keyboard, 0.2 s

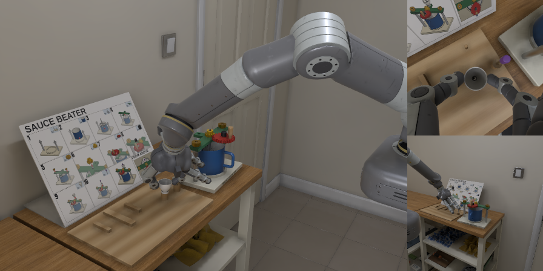R -99 597 1087, -17 87 47, 92 -2 38, 39, tips 0 -31 176, 30 124 157, 0 31 178, -30 125 157. Camera 669, 1 38 93, 100 -3 0

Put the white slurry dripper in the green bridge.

> r6 x16 thumb 0 4 -2 index 0 -5 5 middle 0 -9 -3 ring 0 -4 4
